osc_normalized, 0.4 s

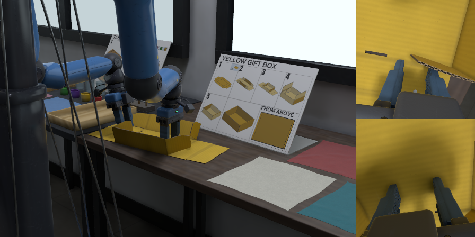R 445 -53 15, 0 0 -100, 100 5 0, 51. L 410 119 44, 1 -25 -97, -100 -5 0, 34. Base. Camera -770 -973 553, 77 56 -29, 59 -81 1

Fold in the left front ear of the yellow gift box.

[0.000, 0.000, 0.000, 0.000, 0.000, 0.000, -0.08, -0.113, 0.227, 0.018, 0.000, 0.000, 0.000, 0.27, 0.000, 0.000, 0.000]
